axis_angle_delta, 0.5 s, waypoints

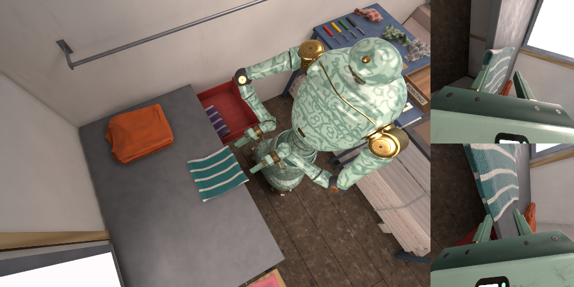R 448 -133 843, 89 1 -45, 45 0 89, 46. L 452 37 840, 93 1 -36, 36 0 93, 51. Base. Camera 785 198 1996, -18 -32 -93, -88 47 1

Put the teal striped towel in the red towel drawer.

right position: 0.3 -0.3 -4.5; rotation: -0.01 -1.00 -0.02 7.2; gripper: 4.9
left position: 0.2 0.1 -4.7; rotation: 0.00 -1.00 -0.03 12.0; gripper: 5.5
base: 0.0 0.0 0.0
